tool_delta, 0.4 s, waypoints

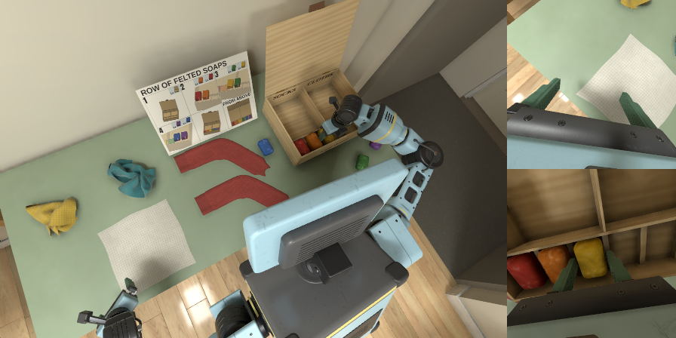R 407 954 461, 0 100 -1, 88 0 47, 54. L -336 930 -145, -44 86 26, 51 0 86, 110. Base. Camera 1868, 10 95 30, 99 -10 0

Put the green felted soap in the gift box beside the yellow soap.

R495503442500500503500 L500500500 B500500500
